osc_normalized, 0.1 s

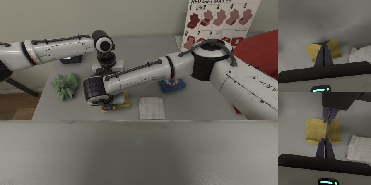R 346 121 49, 24 2 -97, 7 -100 0, 4. L 429 128 50, -17 -1 -98, 6 -100 0, 3. Base. Head 0 62. Camera 134 0 565, 47 0 -88, 0 -100 0

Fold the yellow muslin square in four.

[0.009, -0.014, 0.079, -0.007, -0.001, 0.000, 0.90, 0.005, -0.013, 0.078, -0.011, -0.002, 0.000, 1.00, 0.000, 0.000, 0.000, 0.000, 0.000]
